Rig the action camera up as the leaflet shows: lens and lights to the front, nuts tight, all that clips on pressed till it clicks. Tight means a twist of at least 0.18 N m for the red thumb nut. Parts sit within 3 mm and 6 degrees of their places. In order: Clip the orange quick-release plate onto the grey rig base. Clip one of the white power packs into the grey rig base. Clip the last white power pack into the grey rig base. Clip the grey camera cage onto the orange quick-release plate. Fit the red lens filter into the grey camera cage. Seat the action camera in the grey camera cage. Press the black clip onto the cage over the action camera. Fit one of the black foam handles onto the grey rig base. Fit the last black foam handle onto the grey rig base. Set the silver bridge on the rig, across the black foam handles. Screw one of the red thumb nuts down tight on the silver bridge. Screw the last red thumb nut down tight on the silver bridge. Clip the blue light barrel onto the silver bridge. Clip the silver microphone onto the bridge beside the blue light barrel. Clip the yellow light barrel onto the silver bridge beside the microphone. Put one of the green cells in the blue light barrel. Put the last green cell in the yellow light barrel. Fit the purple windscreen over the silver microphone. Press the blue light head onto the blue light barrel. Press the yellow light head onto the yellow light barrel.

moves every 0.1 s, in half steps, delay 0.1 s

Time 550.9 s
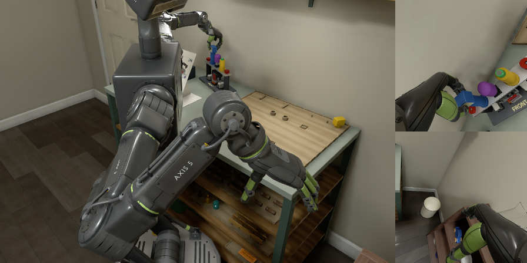C533 R535612359499600500600501499096t515488623i521606624m504606625r487607622l472604602e458614343 L519647689488595530409502458028t512477624i524434626m506433625r490457556l478458551e456593608

L504450481t502505500i500493500m500494500r500502506l500501503
L516454443502496499500t502511500i500487500m500488500r500501505l501502506
L527470405500494500500t501508500m500492500
L534484382500492500500t501506500r500500502l500500503
L538496372500492500500r500500502l500500502
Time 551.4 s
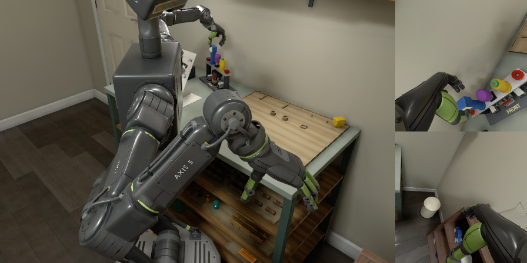C533 R535612359499600500600501499096t515488623i521606624m504606625r487607622l472604602e458614343 L522639677488595530410502456054t514488624i524419626m506419625r490459562l479461556e449586606

L540502368500492500500r500500502l500500502e483474487
L541502370498492501500r500500502
L539502371497492499500r500500502
L538504369499492498500l501500501
L538504372500492500500r500501501
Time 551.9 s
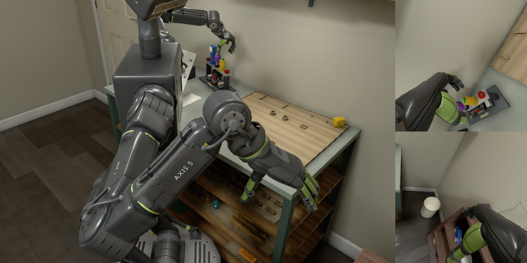C533 R535612359499600500600501499096t515488623i521606624m504606625r487607622l472604602e458614343 L532639642485595529414502449058t515490624i524417626m506417625r490459565l478461559e444579603

L536504381498492501500r500501501
L529502404498492501500
L519502433
L511502465498498501500
hold
